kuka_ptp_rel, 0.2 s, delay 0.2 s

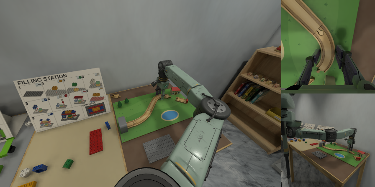R joints 41 92 -86 73 -89 94 -88, 843 -48 27, 0 0 -100, 87 50 0, 48. Torso joints 618. Base. Camera 240 13 554, 75 11 -65, 15 -99 0

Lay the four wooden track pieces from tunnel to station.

PTP_REL {A1 -0.15, A2 1.46, A3 0.97, A4 -0.39, A5 1.08, A6 1.35, A7 -0.11}
GRIP(48.2)
